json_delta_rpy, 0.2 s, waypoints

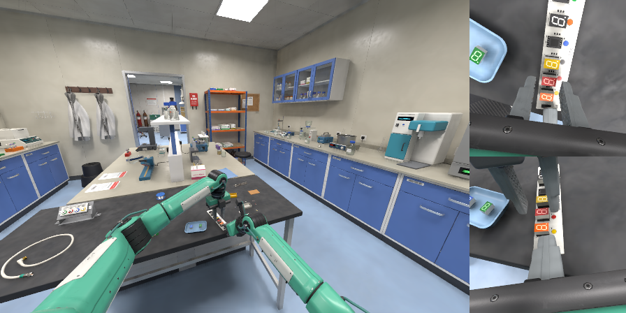R 692 331 21, 34 75 -57, 91 -42 -1, 0. L 710 383 40, 1 0 -100, 83 -55 1, 31. Camera 141 41 553, 87 39 -29, 41 -91 0

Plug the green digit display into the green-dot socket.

{"right": {"position": {"x": -0.4, "y": 0.1, "z": -3.8}, "rotation": {"roll": -0.5, "pitch": 0.2, "yaw": 0.0}}, "left": {"position": {"x": -4.1, "y": 9.1, "z": 10.0}, "rotation": {"roll": 0.4, "pitch": 0.3, "yaw": -15.5}}}
